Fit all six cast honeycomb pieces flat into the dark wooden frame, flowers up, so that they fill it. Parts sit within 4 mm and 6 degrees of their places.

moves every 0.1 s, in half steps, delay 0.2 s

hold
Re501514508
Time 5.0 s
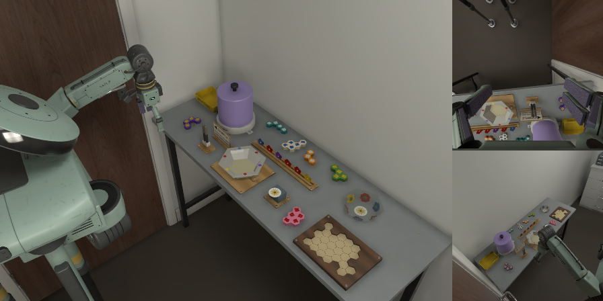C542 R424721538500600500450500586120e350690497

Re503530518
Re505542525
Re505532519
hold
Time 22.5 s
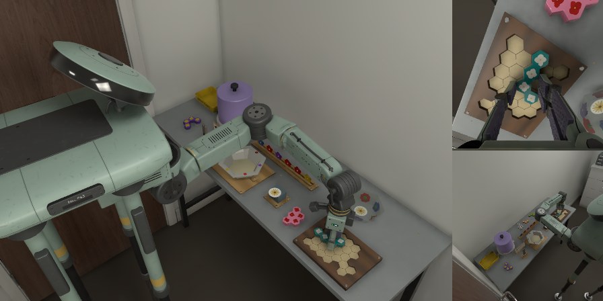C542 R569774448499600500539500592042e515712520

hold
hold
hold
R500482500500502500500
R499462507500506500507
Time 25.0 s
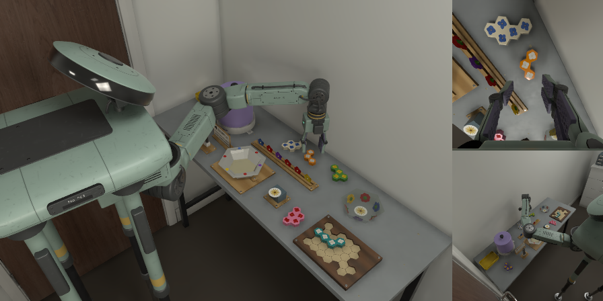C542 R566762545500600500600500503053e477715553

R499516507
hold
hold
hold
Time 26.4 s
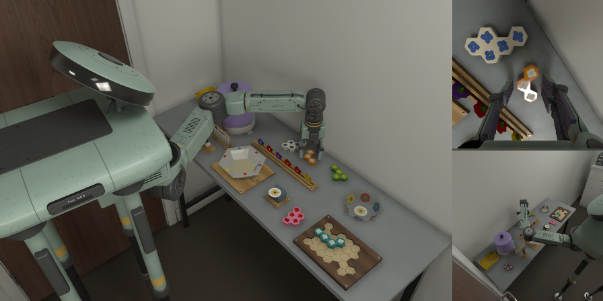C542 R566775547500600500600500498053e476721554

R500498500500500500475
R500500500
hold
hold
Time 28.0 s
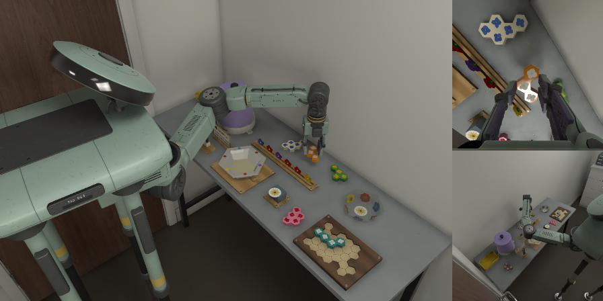C542 R566761533500600501600500501040e480713551

R502498390499496502500
R503500389499494502500e543494473
R504500392497494500500e541490472
R502500393498496499500e544492469
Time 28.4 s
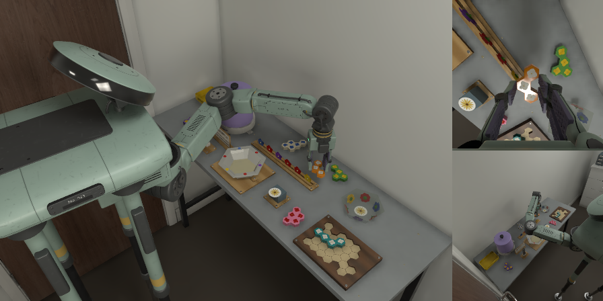C542 R567759510500600501600500504040e488712547

R502500393500496500500e549496463
R504500392499496502500e550496458
R502504393497496500500e550496455
R501510395498496499500e549498453
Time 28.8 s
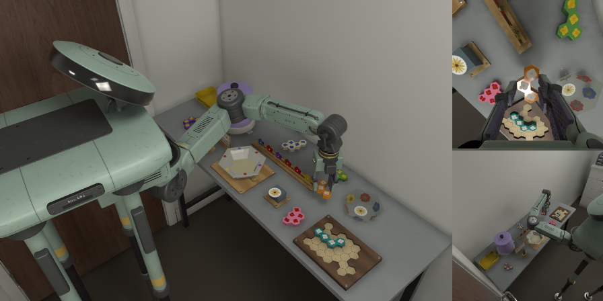C542 R568759485500600501600500508040e498710538

R502522406500496500500e545506454
R504532420500496500500e539512459
R504536449498496499500e523514475
R501530477
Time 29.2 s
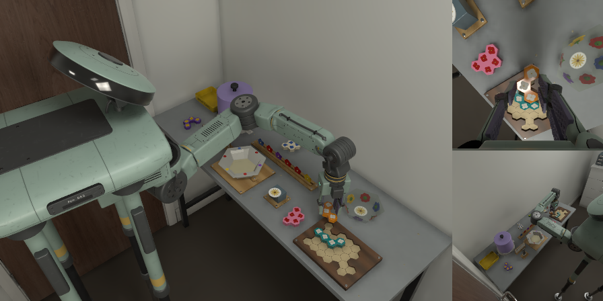C542 R568762466500600501599500511040e507710530

R498516496
R500506500
hold
hold
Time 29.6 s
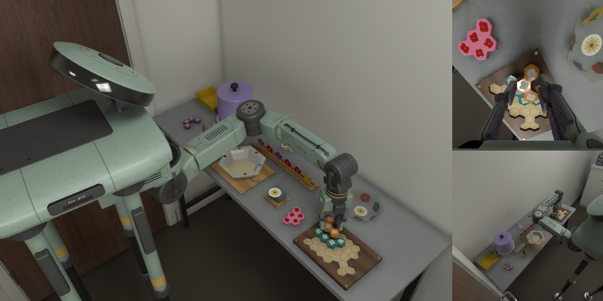C542 R568768458500600501599500512040e510713527

R499502502
R500506500
R500510500
R500510500
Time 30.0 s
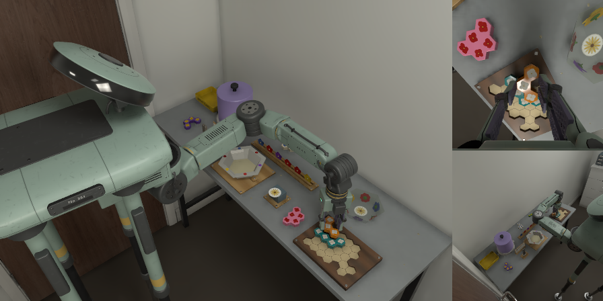C542 R568769459500600501599500512040e510714527

R500510500
R500512500
R500510500
R500506500
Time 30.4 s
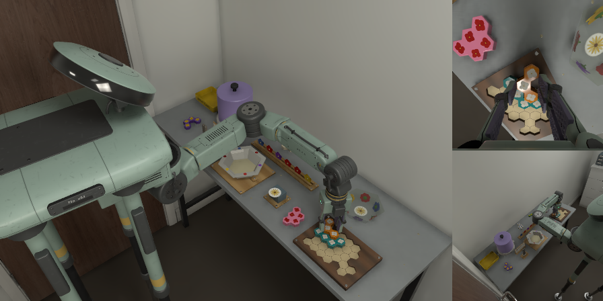C542 R568771459500600501599500512040e510715527

hold
hold
R500500500500500500510
R500500500500500500506
hold
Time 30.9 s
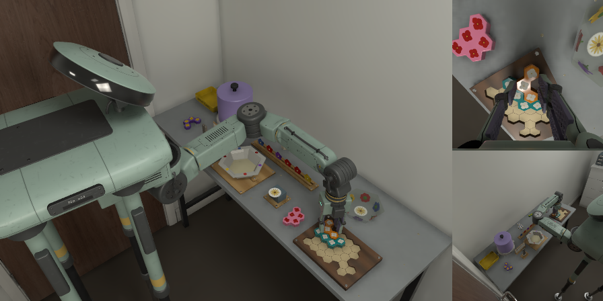C542 R568772458500600501599500512040e510715527

hold
hold
hold
R499482504500504500500
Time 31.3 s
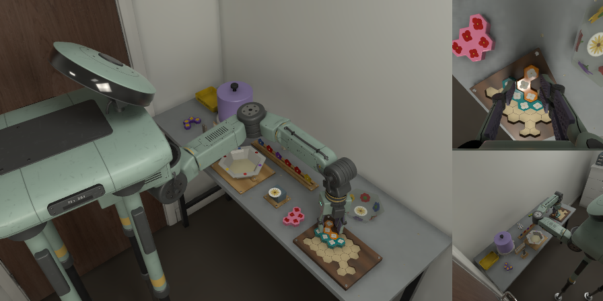C542 R568772459500600501599500512046e510715527

R497462513500510500516
R493452543500520500500
R486454574500528500500e456478544
R482464594500530500500e446484554
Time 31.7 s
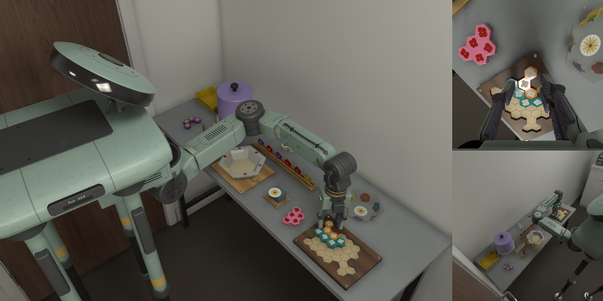C542 R568765463500600501600500504053e507713530

R482478604500532500500e441498555
R480492606502532501500e442510551
R480498606502530501500e441510547
R482498610500532500500e438510544
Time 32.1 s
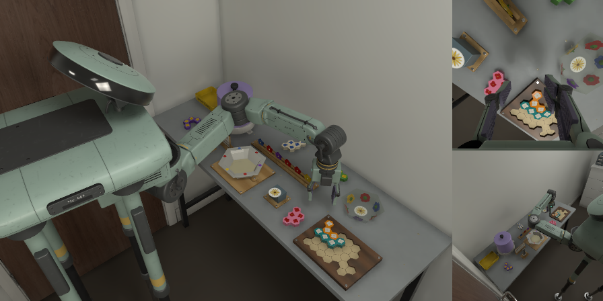C542 R563760485500600500598500480062e494712542

R482500610500532500500e439510540
R480502606502532501500e445508532
R481500608502532501500e445508530
R480500606500532500500e448510525
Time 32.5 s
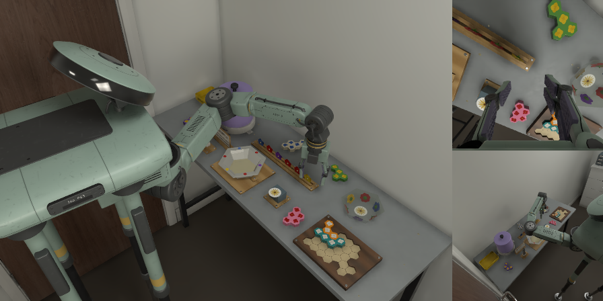C542 R559760509500600500590500457062e480714551

R481500611503532500500e448506522
R482500607503532500500e458506517
R481500608502532501500e456506516
R481502608500532500500e461504512
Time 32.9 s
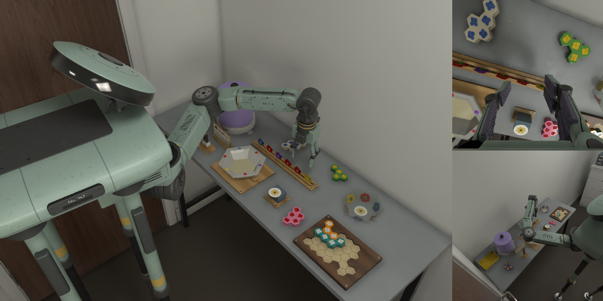C542 R555760533500600500577500436062e469716556

R482504607501532498500
R482510597503530500500
R485520584503526500500
R491528555502520501500
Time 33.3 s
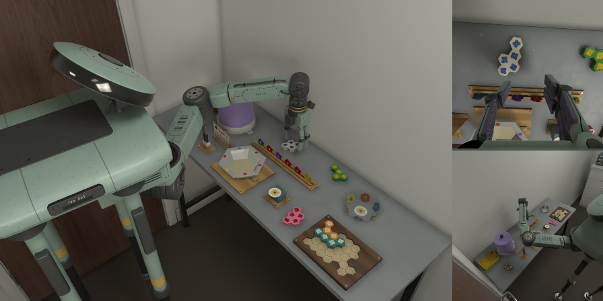C542 R551761556500600500560500420062e462718559

R496528527500514500500e490506502
R498516509e493502502
R499504502
hold
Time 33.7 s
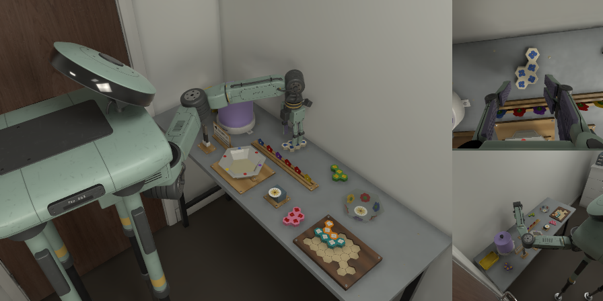C542 R549766564500600500551500414062e460720559

hold
hold
hold
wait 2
R498508499
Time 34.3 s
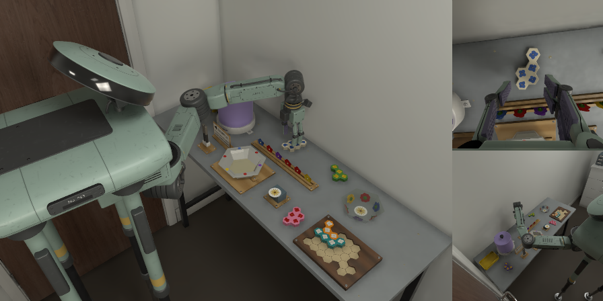C542 R549766564500600500551500414062e460721559

R498520499
R498536499
R498544499500502500500
R500536500
R500522500
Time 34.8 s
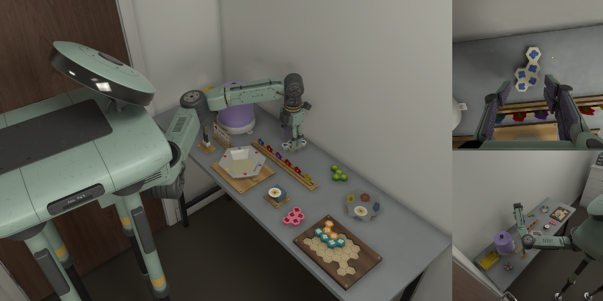C542 R549772564500600500551500414062e459725560

R500510500
hold
hold
R500500500500500500475
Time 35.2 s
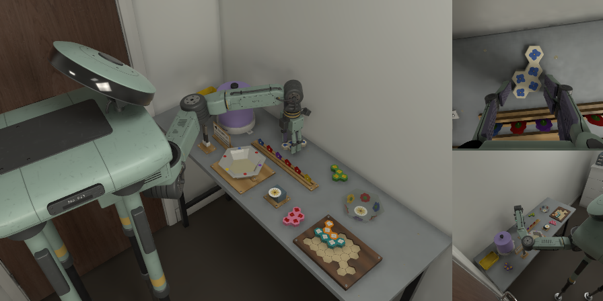C542 R549776564500600500550500413062e459727560

hold
hold
hold
hold
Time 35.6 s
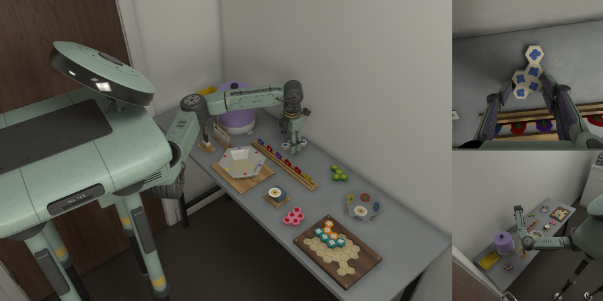C542 R549776564500600500550500413051e459727560

hold
hold
hold
hold
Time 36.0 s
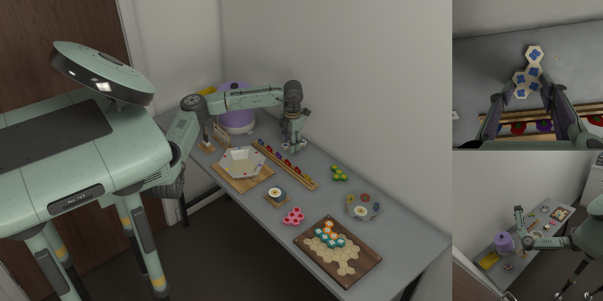C542 R549776564500600500550500413049e459727560

hold
R500482500
R501462496500496500500
R506444477500484500500e505464497
R513434453500472500500
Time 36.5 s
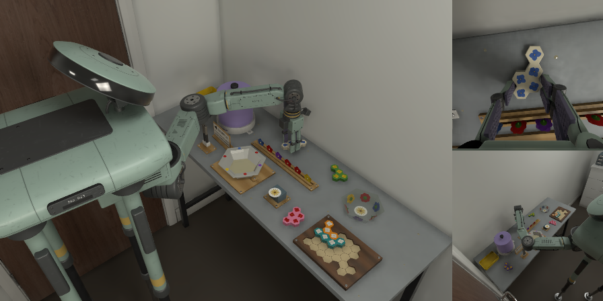C542 R549775564500600500550500413049e459726560

R520446428500466500500
R526466412500464500500
R528484404499464502500e541486487
R529492402499464502500e543488486
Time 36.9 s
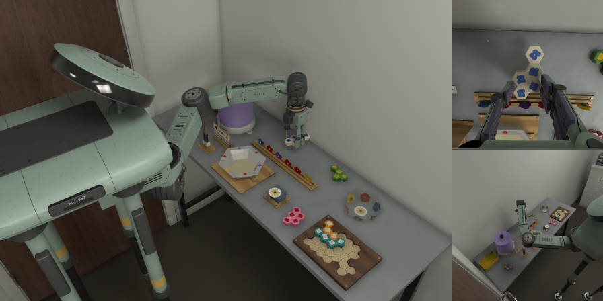C542 R551762554501600501565500424049e463719558

R528498404500466500500e541490485
R526500402498466499500e546494481
R527498401498464499500e549494478
R527500401498462499500e552494475
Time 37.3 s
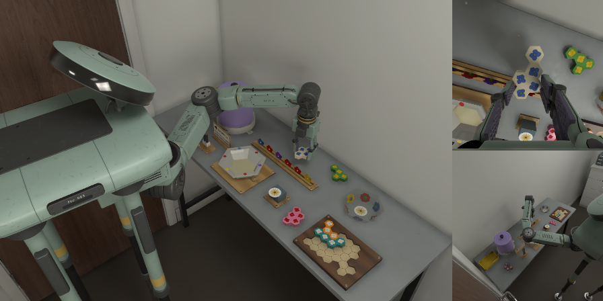C542 R558760530500600501585501447049e475716554

R528500404499464502500e557490469
R529500402499464502500e556490466
R530500400498464499500e556492463
R528500404498464499500e556494460
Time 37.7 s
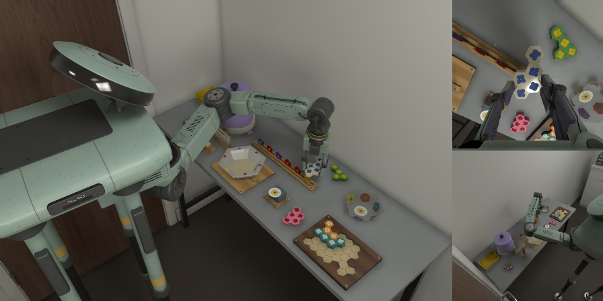C542 R564760511500600501595501469049e484714549

R526498402500464500500e559492453
R526500402500464500500e556492450
R527500401498464499500e554490446
R529498402498464499500
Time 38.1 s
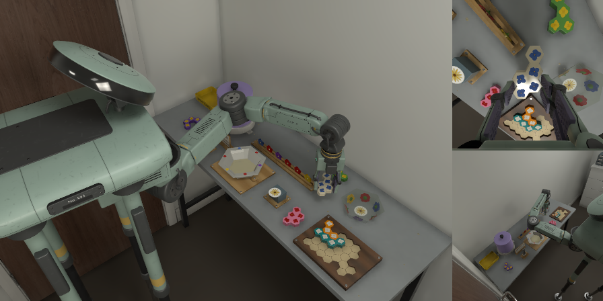C542 R571760486499600501600501500049e500712537

R529500402500464500500
R527502401500464500500
R527504401498464499500e547494430
R526510405498466499500e542494431
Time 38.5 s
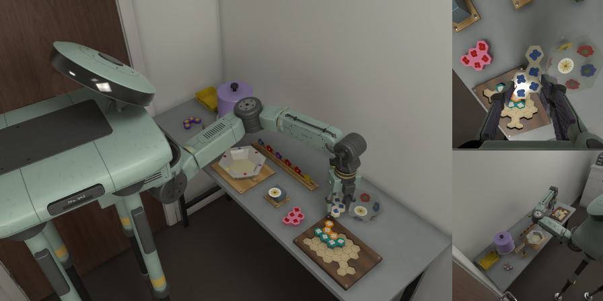C542 R577760464499600501596501528049e513711522

R524522414498468499500e538506435
R520534431501470498500e529514446
R512536458500478500500e517516467
R505530481498486499500e507514488
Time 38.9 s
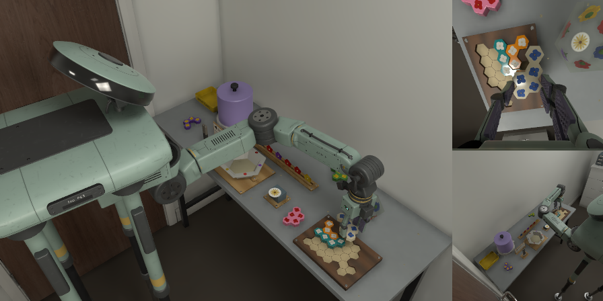C542 R583764444499600500586501551049e521712507

R503516497
R500504500
R499500502500500500500
hold
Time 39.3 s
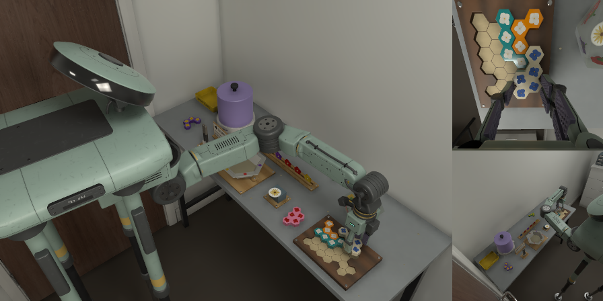C542 R584769440500600500581500559049e522714506

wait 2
R500502500
R501508498
R501512498
R500514500
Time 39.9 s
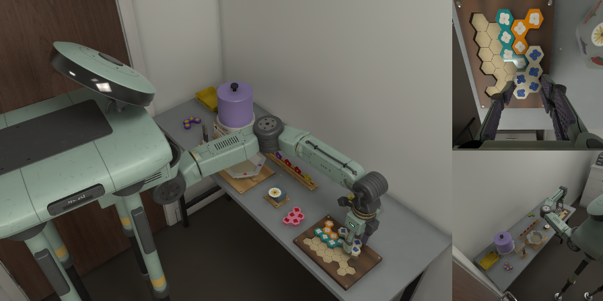C542 R584770440500600500581500559049e522714506

R499514502500498500500
R500514500
R500512500
R500508500
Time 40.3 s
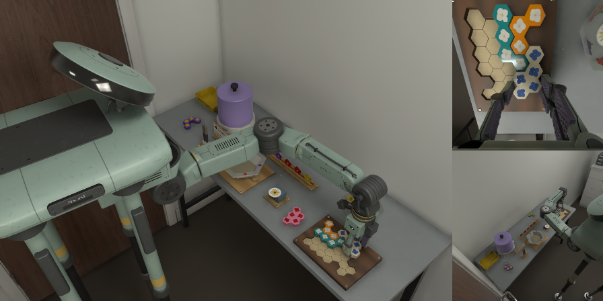C542 R584772440500600500580500560049e522716506

R500504500
hold
hold
R500502500500500500510
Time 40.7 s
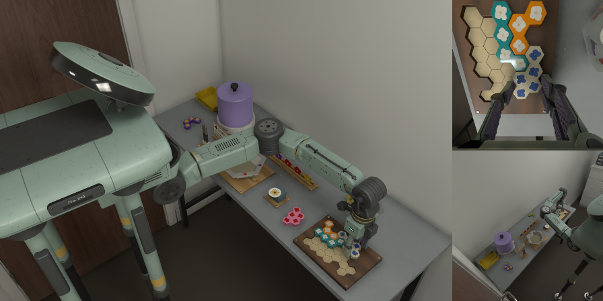C542 R584774440500600501580500560049e523717506

R500502500500500500506
hold
hold
hold
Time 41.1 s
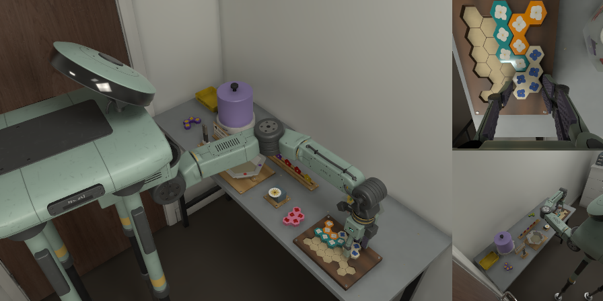C542 R584774440499600501580500560055e523717506

hold
R500480503
R501460508500502500512
R502448535500504500500e486468520
R505446566500506500500
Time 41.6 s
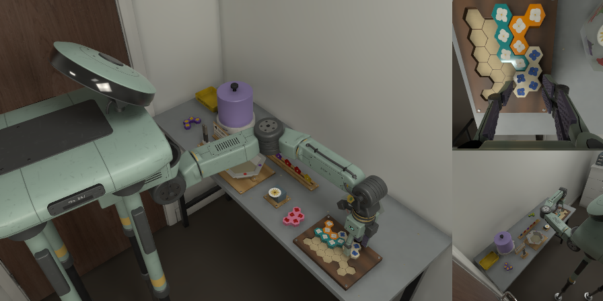C542 R584770441500600501581500559056e522715506

R506456593500506500500
R504476605499508502500
R507490604500508500500e468500554
R508496607500506500500e465496552
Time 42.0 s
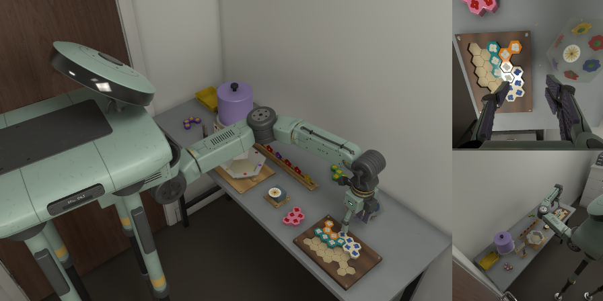C542 R585761457500600500583500556067e518711514

R506498609500506500500e465498549
R506502609500506500500e467502543
R508502610502506501500
R508500607502508501500
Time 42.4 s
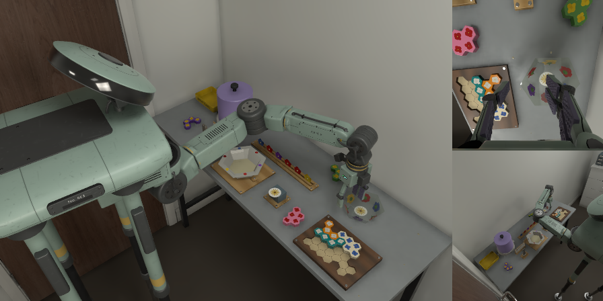C542 R587760484500600500586500551067e508711528

R506500609501508498500
R506502609501506498500e476500527
R507508599501506498500e481500520
R507516583501506498500e487508515
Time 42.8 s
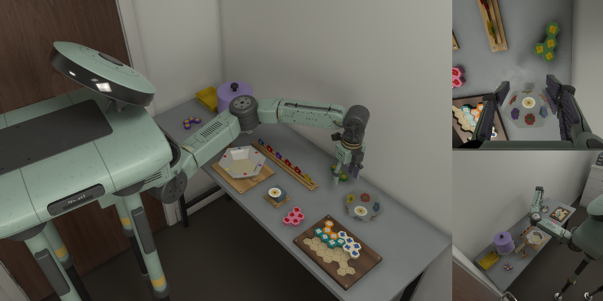C542 R588761505500600500589500546067e504712533

R504526558502504501500e492516509
R503528528e493512505
R501518508
hold
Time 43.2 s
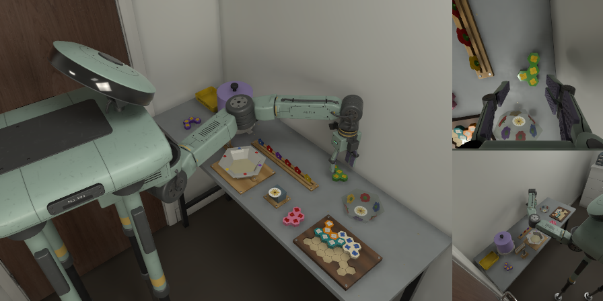C542 R589765521499600500590501543067e501714537

hold
R500510497
R500520497500502500500
R500534497
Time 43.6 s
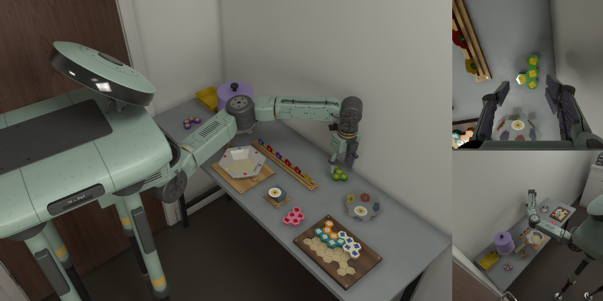C542 R589767521499600500590500543067e501715537

R500542497
R500538500
R502524501
R500510500
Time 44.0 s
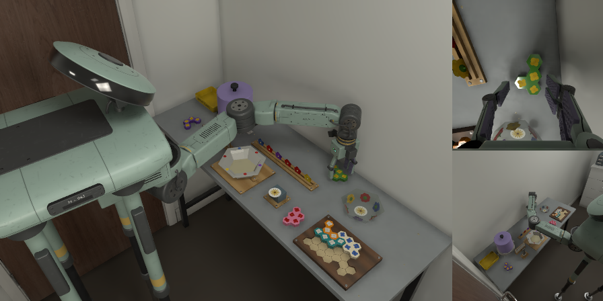C542 R589775521499600500591501542067e501719538

hold
hold
R500500500500500500475
hold
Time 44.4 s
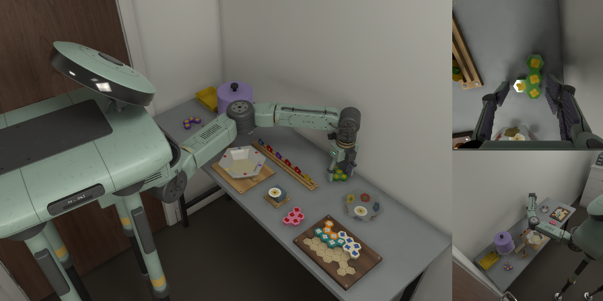C542 R589776521499600500591501542067e501720538

hold
hold
hold
hold
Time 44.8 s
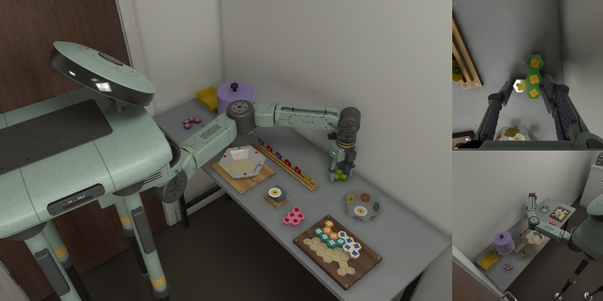C542 R589776521499600500591501542054e501720538

hold
hold
R500482500
R500462497
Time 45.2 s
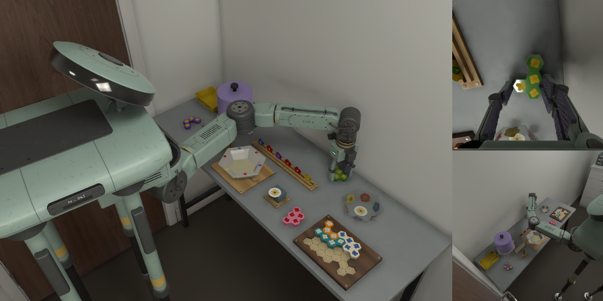C542 R589776521499600500591501542054e501720538

R496442473500498500500e499466494
R491434448500494500500e502460491
R488448423500494500500e507472488
R487468406500494500500e514480483
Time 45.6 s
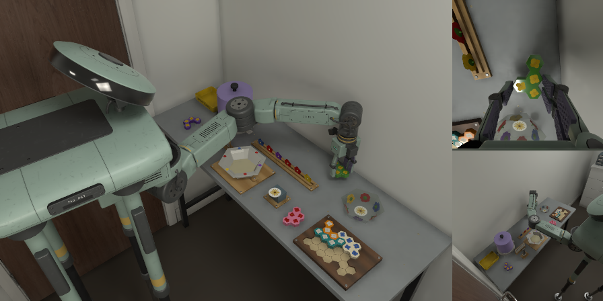C542 R588765515500600500590500544054e501714537

R484484396500494500500e515486481
R484492396499494502500e522496477
R484498394499494502500e526496472
R484500396499494502500e524496471
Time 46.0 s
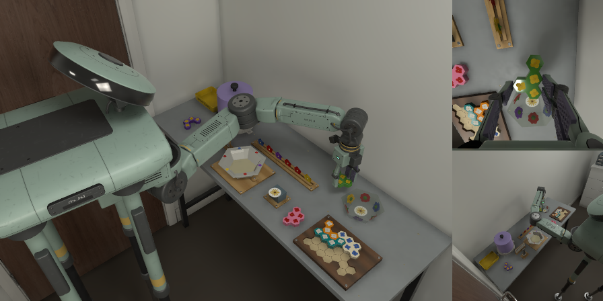C542 R585760493500600501588500548054e505711532

R481500394500494500500e527496468
R481500394500494500500e528494463
R484500394497494500500e529494459
R486500395497494500500
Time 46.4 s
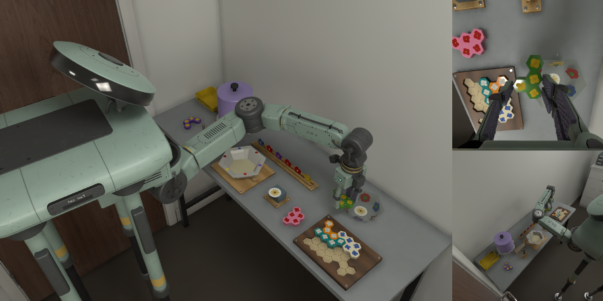C542 R581760470500600501585500553054e511709525

R484498394500496500500
R482500392500496500500
R483504395500494500500e531496440
R483510398497494500500e530498439
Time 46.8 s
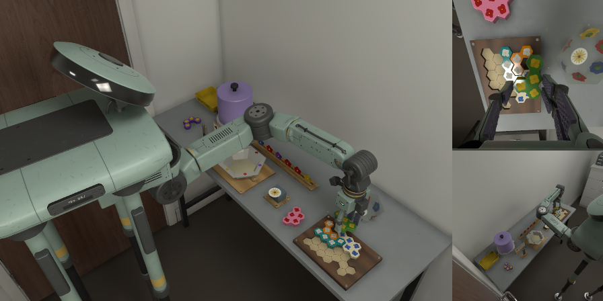C542 R577760446500600501583500556054e518709513

R487522409497494500500e526506444
R488536423500494500500
R493536455
R497530482498498499500
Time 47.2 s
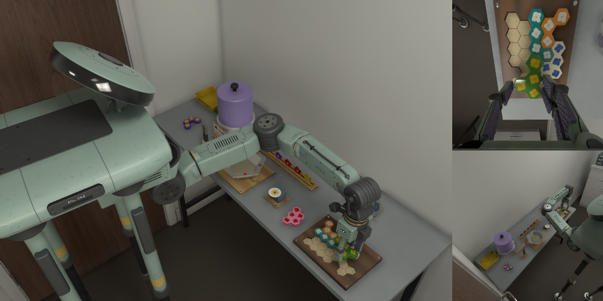C542 R574765426499600501580500560054e524710500

R499516494
hold
hold
hold
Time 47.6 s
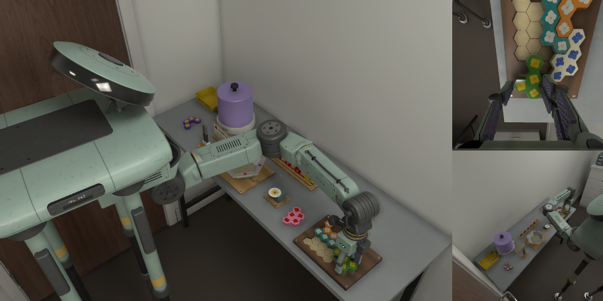C542 R574769423500600500580500561054e525713499

R500504503
R500508503
R499512502
R500512500
R500514500
